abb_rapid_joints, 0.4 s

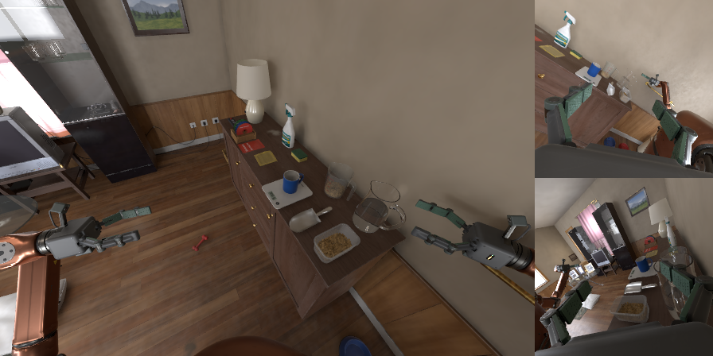R joints 34 64 16 104 130 -65 150, 644 -283 1074, 34 94 -7, 92 -35 -19, 138. L joints -12 49 62 110 -44 82 -27, 374 454 1073, 62 -78 -7, -70 -60 39, 125. Torso joints 226. Camera 210 26 1526, 68 23 -70, 32 -95 0
T_ROB_R: MoveAbsJ [33.8,63.7,15.6,104.4,130.4,-64.8,150.4], vmax, fine, tool0;
T_ROB_R: g_MoveTo 138.0;
T_ROB_L: MoveAbsJ [-11.6,48.9,62.4,109.7,-43.7,81.8,-26.8], vmax, fine, tool0;
T_ROB_L: g_MoveTo 124.6;
Set_torso [226.1];

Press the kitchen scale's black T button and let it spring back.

T_ROB_R: MoveAbsJ [33.9,63.7,15.6,104.3,130.4,-64.8,150.4], vmax, fine, tool0;
T_ROB_L: MoveAbsJ [-8.2,52.2,52.4,114.5,-51.6,72.7,-24.5], vmax, fine, tool0;
T_ROB_L: g_MoveTo 66.9;
